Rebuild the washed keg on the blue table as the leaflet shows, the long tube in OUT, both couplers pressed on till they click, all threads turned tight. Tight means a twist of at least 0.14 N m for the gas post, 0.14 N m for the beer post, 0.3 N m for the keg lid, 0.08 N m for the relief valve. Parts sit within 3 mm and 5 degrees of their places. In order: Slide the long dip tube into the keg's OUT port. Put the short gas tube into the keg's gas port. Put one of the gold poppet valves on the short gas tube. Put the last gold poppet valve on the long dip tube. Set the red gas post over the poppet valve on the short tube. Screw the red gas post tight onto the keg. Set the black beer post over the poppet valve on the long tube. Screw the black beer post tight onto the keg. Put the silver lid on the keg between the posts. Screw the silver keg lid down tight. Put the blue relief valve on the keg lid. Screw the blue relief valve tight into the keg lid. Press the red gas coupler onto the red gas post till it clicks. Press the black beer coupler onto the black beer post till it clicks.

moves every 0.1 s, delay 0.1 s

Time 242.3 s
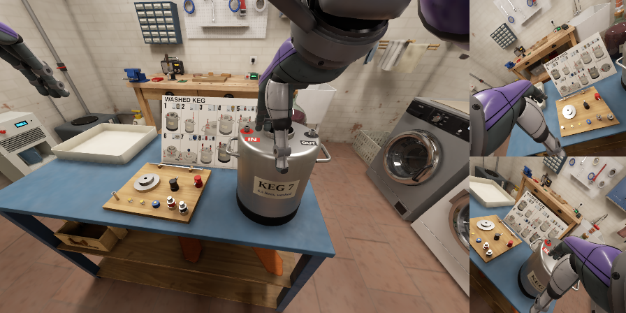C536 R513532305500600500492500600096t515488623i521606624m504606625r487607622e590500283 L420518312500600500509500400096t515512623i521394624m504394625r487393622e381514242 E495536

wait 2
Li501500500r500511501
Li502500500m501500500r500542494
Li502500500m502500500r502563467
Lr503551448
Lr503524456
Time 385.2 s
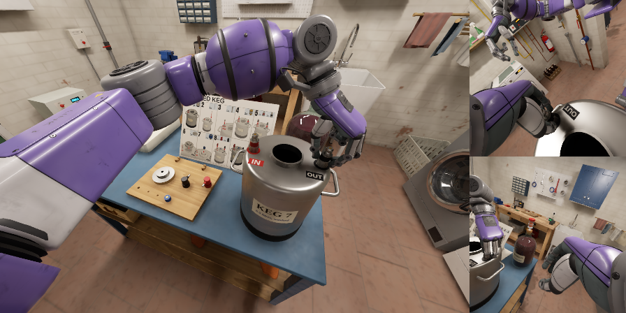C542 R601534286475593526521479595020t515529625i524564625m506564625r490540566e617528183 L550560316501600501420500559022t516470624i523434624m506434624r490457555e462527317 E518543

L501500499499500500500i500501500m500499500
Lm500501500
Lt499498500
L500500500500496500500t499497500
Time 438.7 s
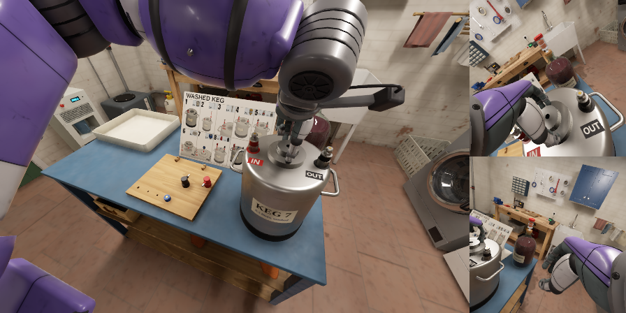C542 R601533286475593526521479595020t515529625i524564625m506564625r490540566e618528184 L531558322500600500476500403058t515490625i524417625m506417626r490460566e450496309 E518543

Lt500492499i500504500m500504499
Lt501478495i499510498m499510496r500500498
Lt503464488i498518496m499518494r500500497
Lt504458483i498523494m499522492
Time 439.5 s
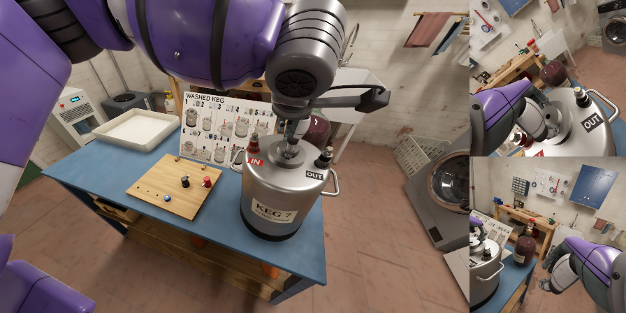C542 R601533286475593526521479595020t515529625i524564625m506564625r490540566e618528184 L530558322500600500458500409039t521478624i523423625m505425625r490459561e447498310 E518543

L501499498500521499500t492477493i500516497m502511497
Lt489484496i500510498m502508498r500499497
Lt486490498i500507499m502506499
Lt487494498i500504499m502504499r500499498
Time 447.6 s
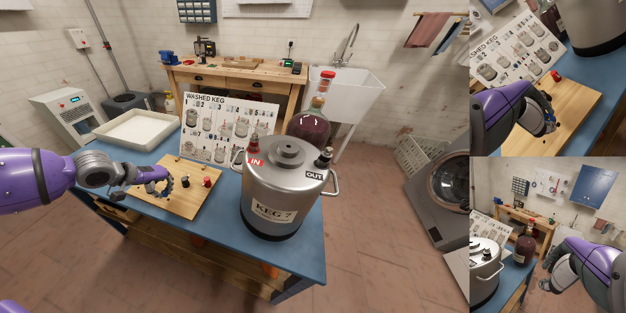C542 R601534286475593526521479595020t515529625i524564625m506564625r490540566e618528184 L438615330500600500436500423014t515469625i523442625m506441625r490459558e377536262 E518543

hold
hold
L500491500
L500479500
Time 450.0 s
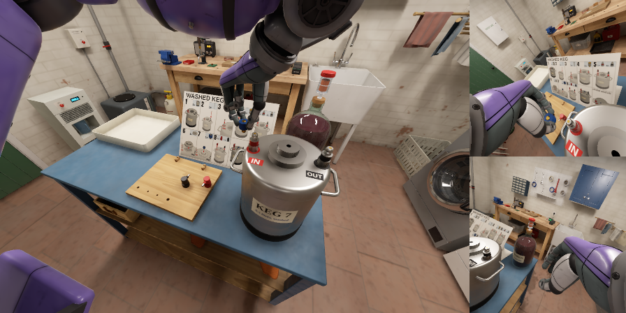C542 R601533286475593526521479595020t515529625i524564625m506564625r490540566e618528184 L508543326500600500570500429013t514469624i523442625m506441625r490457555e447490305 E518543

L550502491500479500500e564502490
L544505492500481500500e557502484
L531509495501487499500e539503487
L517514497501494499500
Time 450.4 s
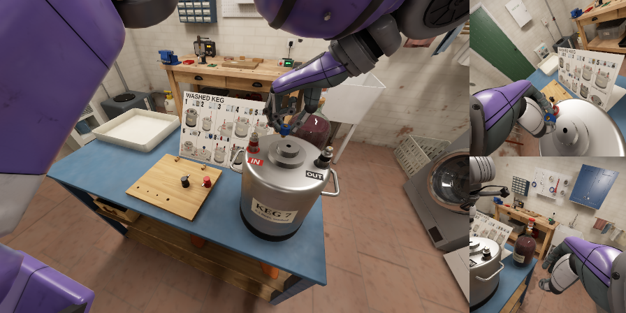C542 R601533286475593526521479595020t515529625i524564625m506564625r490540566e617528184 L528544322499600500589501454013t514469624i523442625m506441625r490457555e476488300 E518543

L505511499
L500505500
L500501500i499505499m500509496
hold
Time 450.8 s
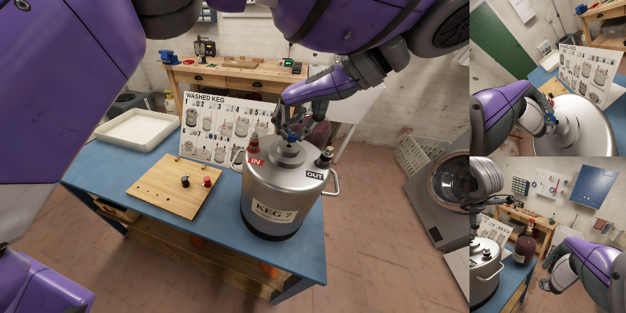C542 R601533286475593526521479595020t515529625i524564625m506564625r490540566e618528184 L531548322499600501590501456013t514469624i523442625m506441625r490457555e481490299 E518543

hold
L500501502
L501502503499499500500
L501503503
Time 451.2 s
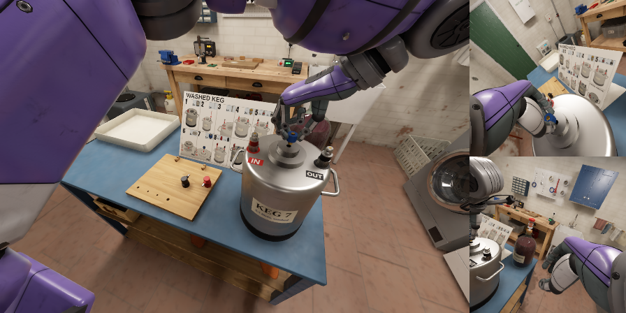C542 R601533286475593526521479595020t515529625i524564625m506564625r490540566e618528184 L531548322500600501590501456013t514469624i523442625m506441625r490457555e481491299 E518543

L500503501
L500503500
L500504500
L500505500
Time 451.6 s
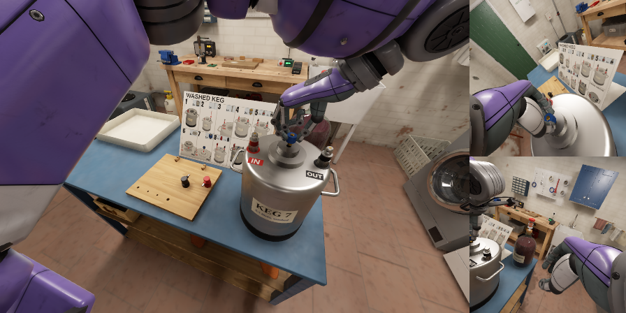C542 R601533286475593526521479595020t515529625i524564625m506564625r490540566e618528184 L531550323499600500590500457013t514469624i523442625m506441625r490457555e482492300 E518543

L500505500
L500503500
hold
hold
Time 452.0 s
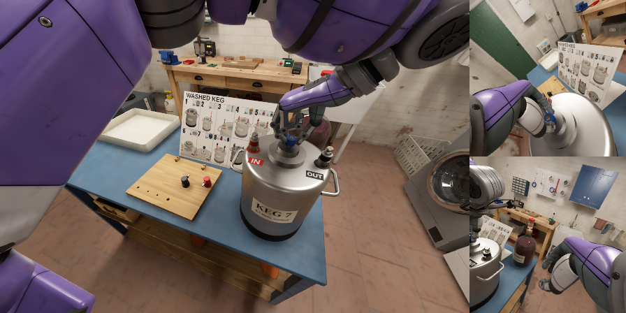C542 R601533286475593526521479595020t515529625i524564625m506564625r490540566e618528184 L531551323499600500590500457013t514469624i523442625m506441625r490457555e482492300 E518543

L500501500
L501503500500504500500
L501503501500521500500
L501501501500540499500e475489504
L502501501500550499500
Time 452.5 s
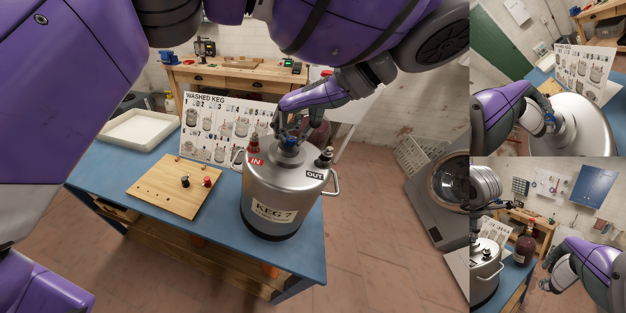C542 R601533286475593526521478595020t515529625i524564625m506564625r490540566e618528184 L531552323499600500579500439013t514469624i523442625m506440625r490457555e476490301 E518543

L502501501500552500500t502487496m499510495
L502501501500551500500e458508515
L502501500500551500500
L502500500499551499500
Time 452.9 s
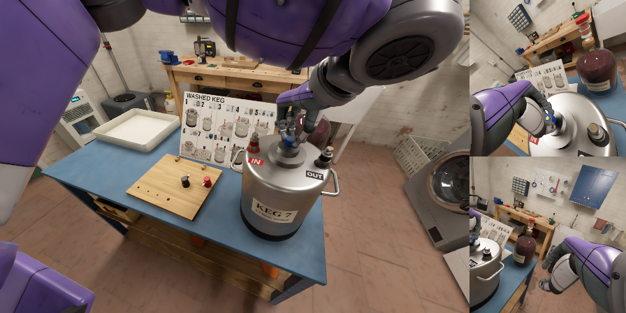C542 R601533286475593526521478595020t515529625i524564625m506564625r490540566e618528184 L531552323499600500524500403013t514469624i523443625m506441625r490457555e464490305 E518543

L502500500499551499500
L502500500500552499500e456520508
L502500500500552500500
L502500499500549500500t502485496i500503499m500507497
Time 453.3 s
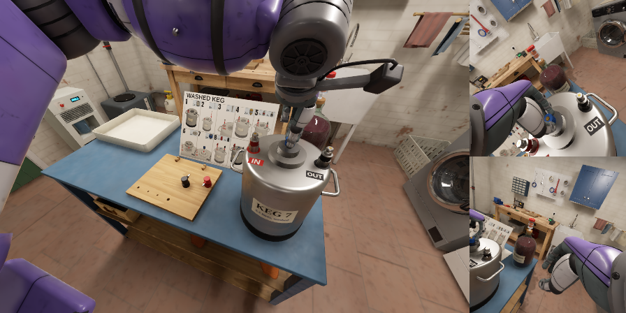C542 R601533286475593527521478595020t515529625i524564625m506564625r490540566e618528184 L532553322499600500442499419013t515470624i523443625m505442624r490457555e440500310 E518543

L502500499499548499500
L502500500499549499500
L502500500500549499500e498525507
L501500499500549499500
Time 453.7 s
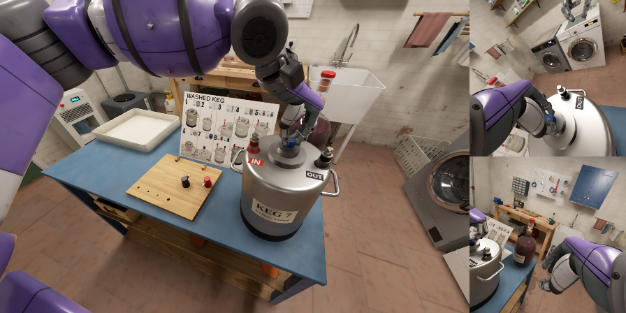C542 R601534286475593526521479595020t515529625i524564625m506564625r490540566e618528184 L532553322499600500405499470013t516470624i524443625m505443624r490457555e435510312 E518543

L501500499499548500500t499487496i499502499m500505498
L502500499498537500500t499495499i500501500m500502499
L502500499499522500500t499501500i500501500m500499500
L502500499499509500500t499501500i500499500
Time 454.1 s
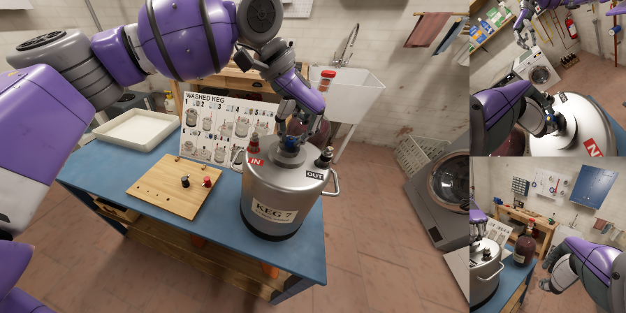C542 R601533286475593526521479595020t515529625i524564625m506564625r490540566e618528184 L532552322500600500407500538014t518471625i524442625m505443624r490457555e441519316 E518543

Lt499501500i500498500m500498500
Lt499501500i500497500m500497500
Lt499503500i500495500m500495500
L500500500500500500500t499503499
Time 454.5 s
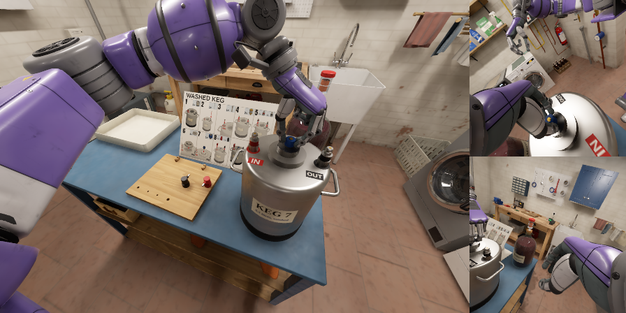C542 R601533286475593526521479595020t515529625i524564625m506564625r490540566e618528184 L532552322500600500409500542018t518474625i524441625m505441624r490457555e442520316 E518543

Li500498500
L498500500t499500499i500497500m500498500r500501503
L496500500500499500500t499497500i500497500m500497500r500502506
L496500499500484500500t499497500i500497500r500502507e484492496
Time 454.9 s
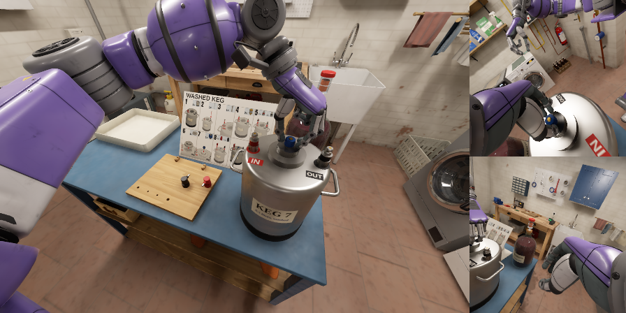C542 R601533286475593526521479595020t515529625i524564625m506564625r490540566e618528184 L531552322500600500409500542025t517476624i524436625m505436624r490458557e441520316 E518543

L498500499500463500500m501498501r500502506e475481492
L499500499500453500500t499499500r500501505
L500500498500452499500t499499500
L501500499500453499500
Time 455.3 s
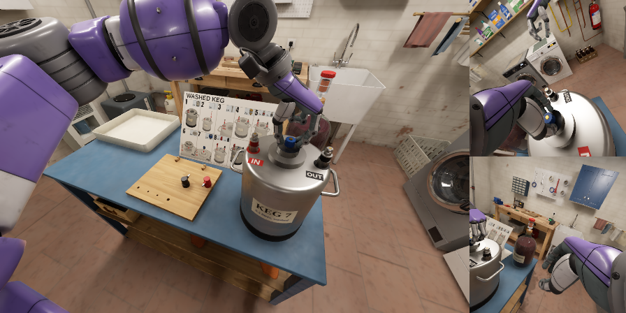C542 R601534286475593526521479595020t515529625i524564625m506564625r490540566e618528184 L531553322499600500400499498025t516474624i524434625m506434625r490460564e434513313 E518543

L501500499499453500500e508471492
L501499499499452500500
L502499500500450500500
L502500500500448500500e539473493
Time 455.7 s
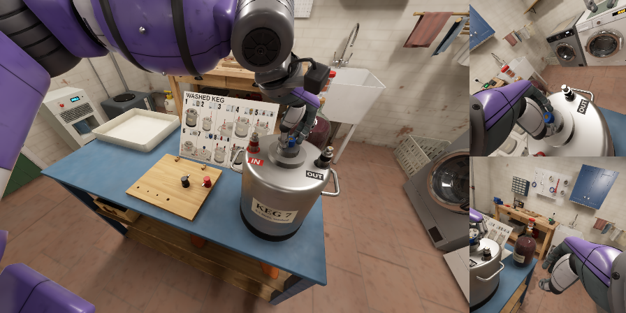C542 R601533286475593526521479595020t515529625i524564625m506564625r490540566e618528184 L531552321500600500425499434025t515473624i524434625m506433626r490460566e436501310 E518543

L501500500500448500500
L501500500500448500500
L501500500500447500500e550487490
L501501500499448501500
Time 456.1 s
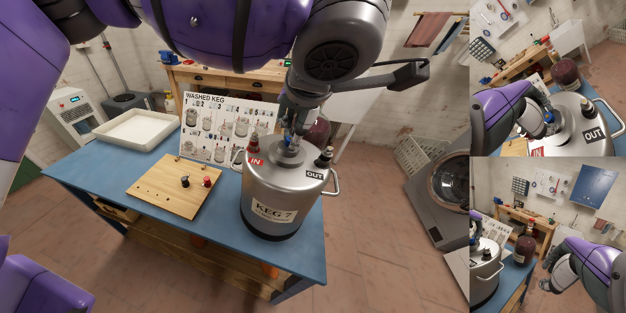C542 R601533286475593526521479595020t515529625i524564625m506564625r490540566e618528184 L531552321501600500494500400025t515473624i524434625m506433626r490460566e455492307 E518543

L501500500499448501500
L501501500499448501500t500497500i500504500m500505500e543504490
L501501500500448501500t500496500i500505500
L500500500500456500500i500505500m500506500e529505491
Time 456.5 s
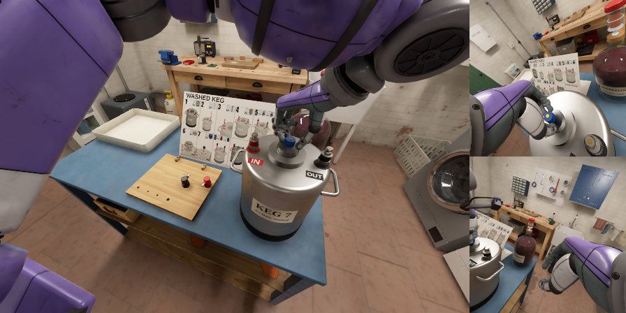C542 R601533286475593526521479595020t515529625i524564625m506564625r490540566e618528184 L531552322500600500573500432021t515471624i524435625m506435626r490460566e478492302 E518543

L500500499500477500500t500497500i500499500m500500499
Lt500497500m500500499
Lt500497500
L501501499500508500500t500496501e496494498
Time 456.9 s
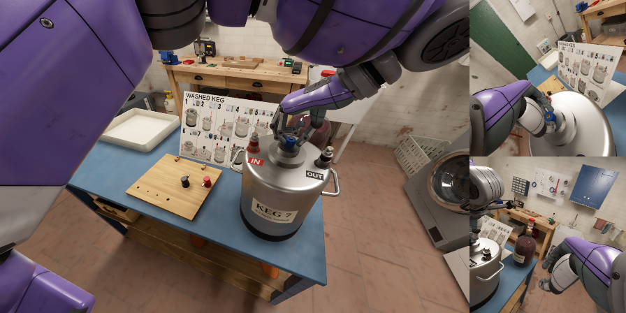C542 R601533286475593526521479595020t515529625i524564625m506564625r490540566e618528184 L531552322500600500590500457018t515468624i524436626m507436626r490460566e482493300 E518543

L500501500500528500500t499500500i500502500
L500500500500544499500t500496499i499505499m500504499r500500499
L500500499500550499500t501490496i499508498m499506498r500500497
L500499499500552500500t501487495i499508497m499507497
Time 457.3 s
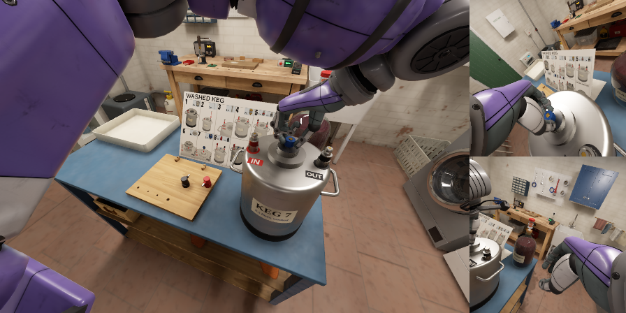C542 R601533286475593526521479595020t515529625i524564625m506564625r490540566e618528184 L531553322500600500569500428016t515466624i524435626m506436625r490460566e475490301 E518543

L500499499500551500500t501489496r500500497
L500499500500549500500t501489497i499508498m500507498r500500497e454505510
L500499500500551499500
L501499499500551499500t501488496r500500497e452516508
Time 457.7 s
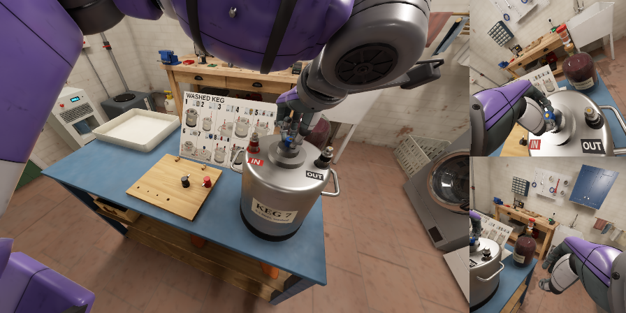C542 R601533286475593526521479595020t515529625i524564625m506564625r490540566e618528184 L531553321500600500499500400013t515465624i524437625m505438625r490460562e457491306 E518543

L501499499500550500500m501507497r500499497
L501499499500550500500
L501499499499550500500e469525506
L501499499499548500500i498505499r500499498
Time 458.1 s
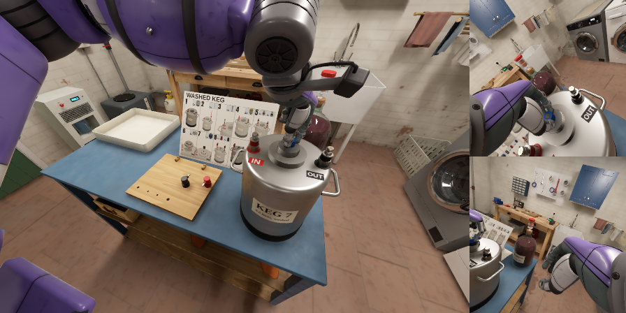C542 R601533286475593526521479595020t515529625i524564625m506564625r490540566e618528184 L530552321500600501430500428012t514465624i524438625m506438625r490459558e438499309 E518543

L502499499500547499500
L502499499499547499500
L501499499499548500500i499505498m500506497r500499499
L502499499499547500500t501490497i499504499m500504498
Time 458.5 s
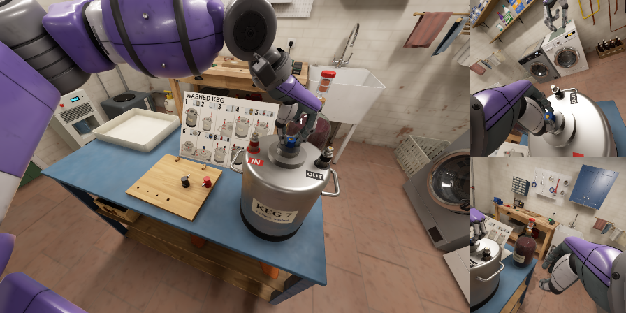C542 R601533286475593526521479595020t515529625i524564625m506564625r490540566e618528184 L530553322500600501400500492013t515466624i523438626m506438625r490458556e433511312 E518543

L502499498499535500500t500496499i500501499m500501499
L502499498499518500500t499500500i500499500m500499500r500501501
L501499497499503500500t499501500m500498500
L501500497499492501500t499501499i500498500m500497500
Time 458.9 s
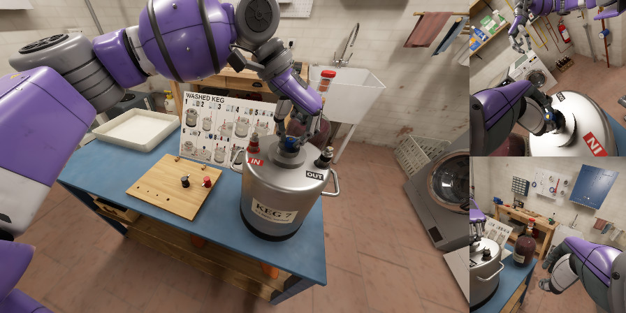C542 R601533286475593526521479595020t515529625i524564625m506564625r490540566e618528184 L531553322501600501408501540016t516468625i524438625m506438625r490458556e439519315 E518543

L500501498499474501500t499501499i500497500m500497500
L500500499499458501500t500502499i500496500m500496500e480477491
L500499498499452500500m500498500
L501499498500453500500
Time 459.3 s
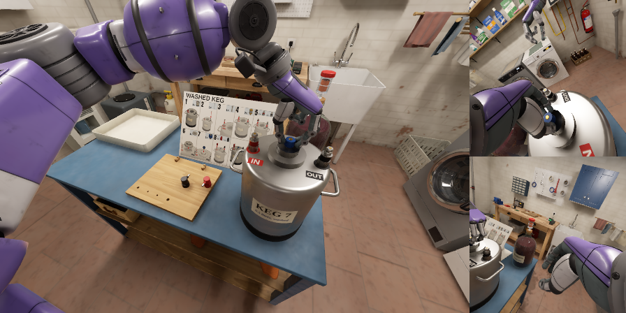C542 R601533286475593526521479595020t515529625i524564625m506564625r490540566e618528184 L530553322500600500400500505021t514470624i524435625m506435625r490458557e434514313 E518543

L501501499499453500500t501501500r500501504
L501500500499452499500r500501505e514471492
L501500500500451499500t500501501r500501506
L501500500500450500500r500500505
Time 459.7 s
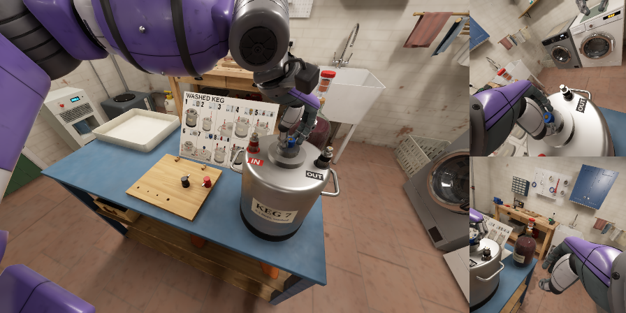C542 R601533286475593526521479595020t515529625i524564625m506564625r490540566e618528184 L531553321500600500427500432024t515472624i524433625m506434625r490459561e438499309 E518543

L502500500500450500500r500500504e543476493
L502500500500449500500
L501500500499449501500e550485490
L501500500499449501500
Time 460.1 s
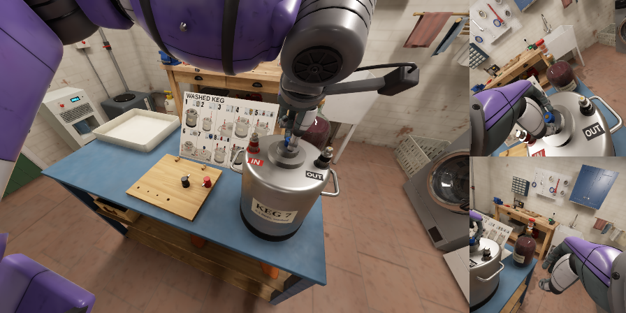C542 R601534286475593526521479595020t515529625i524564625m506564625r490540566e618528184 L531553321501600500484500401025t515472625i524433625m506433625r490459565e452492307 E518543

L501500500500449501500
L501501500500448501500t500498500i500501500r500500501e544502490
L501501500499449500500t500494500i500505500m500504500
L500500500499450500500
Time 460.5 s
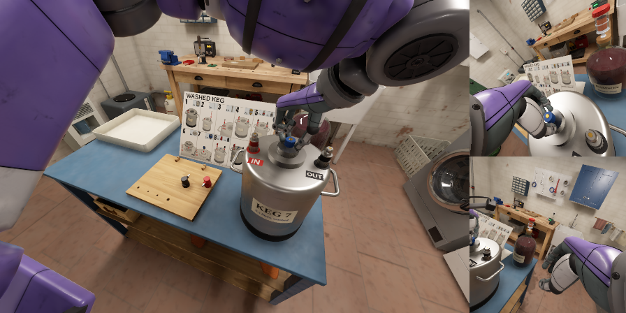C542 R601533286475593526521479595020t515529625i524564625m506564625r490540566e618528184 L531553322500600500557500418024t515472625i524433625m506433625r490459566e472490303 E518543

L500501500500465501500t500495500i500505500m500504500
L500501499500486501500t500495500i500499500m500499500
Lt500497500i500499500
Lt501496498i499504499m500503499r500500499
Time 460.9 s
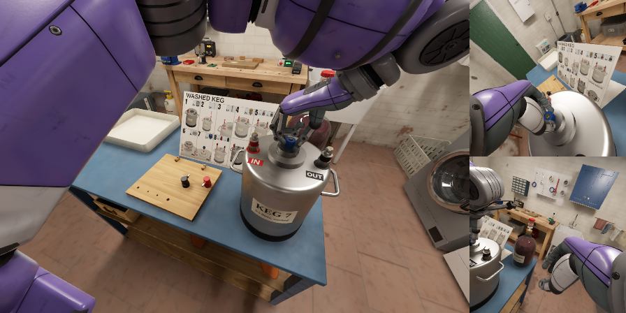C542 R601533286475593526521479595020t515529625i524564625m506564625r490540566e617528184 L531552322500600500590500457016t515466625i524436626m506435625r490459566e482494301 E518543

L500500500500515500500t501491497i499508498m500506498r500500497e491493499
L500500499500536499500t501487495i498510497m500508497
L500500499500548499500t500491497i499508498m500505498r500500497
L500500499500550500500r500500497e463492507
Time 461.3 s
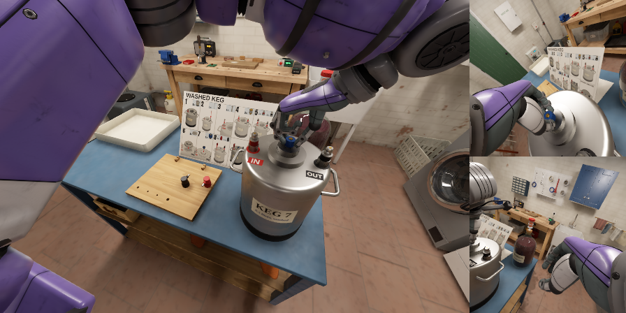C542 R601533286475593526521479595020t515529625i524564625m506564625r490540566e617528184 L531552321500600500576500435013t515465624i524437626m506437625r490459564e477491302 E518543

L500499499500552500500t501490497i499508498
L500499499500551499500t502488496i498508497m500506498r500500497
L500499499500550499500e453507510
L500499499500551500500r500499497
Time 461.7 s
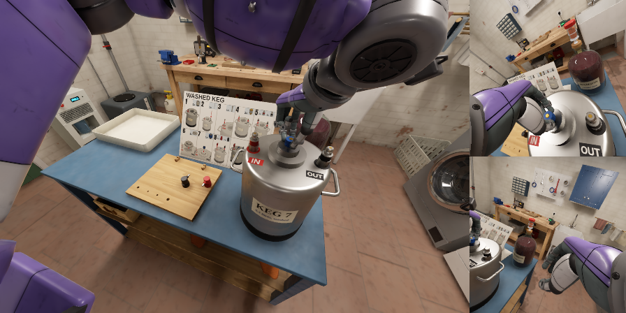C542 R601533286475593526521479595020t515529625i524564625m506564625r490540566e618528184 L531552321500600500511500401013t514465624i524438625m506437625r490459561e460491305 E518543

L501499499500550500500r500499497e455518508
L501499499500551499500t502490497i499507498
L501499499500550499500t503488496i499508498r500499498e464524505
L501499499500550500500
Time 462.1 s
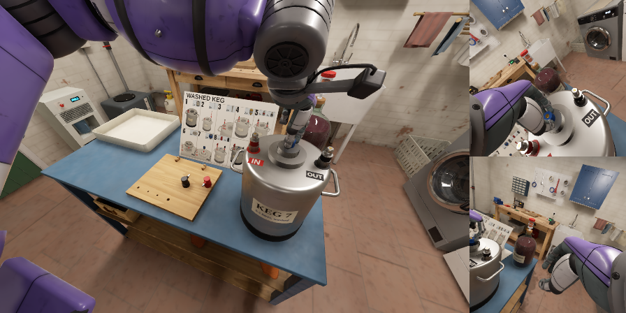C542 R601533286475593526521479595020t515529625i524564625m506564625r490540566e618528183 L531553321500600500440500420013t514465624i524438625m506437625r490458557e440498309 E518543

L501499499500548500500r500499499
L501499500499546499500t504487496i499507498e496533510
L501499500499548500500
L501499499499548500500
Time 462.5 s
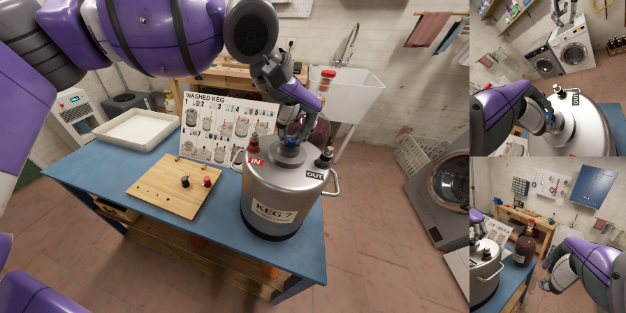C542 R601533286475593526521478595020t515529625i524564625m506564625r490540566e618528184 L530553322500600501400500490013t514466624i524439625m506438625r490457556e434514313 E518543

L502499498499542500500t501492498i499503499m500503499
L502499498499528500500t499499500i500501500m500501500
L501499498499513500500t499500500i500499500m500499500
Lt499501499i500498500m500497500
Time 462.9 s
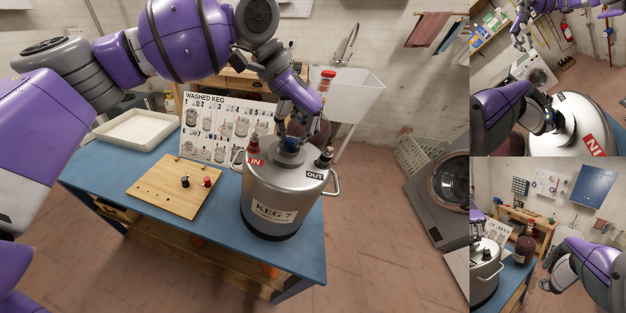C542 R601533286475593526521479595020t515529625i524564625m506564625r490540566e618528183 L530553322501600501408500538014t515467625i524439625m506438625r490457556e439520315 E518543

Lt500501499i500497500m500497500
Lt500501499i500497500m500497500
Lt500502500i500497500
L500500499500498500500m500499500
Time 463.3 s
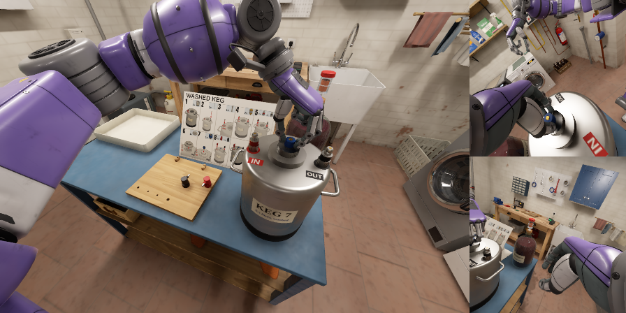C542 R601533286475593526521479595020t515529625i524564625m506564625r490540566e618528184 L531553322501600500409501542020t514470624i524436625m506435625r490457556e440520316 E518543

L500500500500495500500t500501500
L500501500500484501500m500501500r500500501
L500501500500466501500t501501500m500501500r500502505
L500500499500454500500m500499500r500501505e479477491
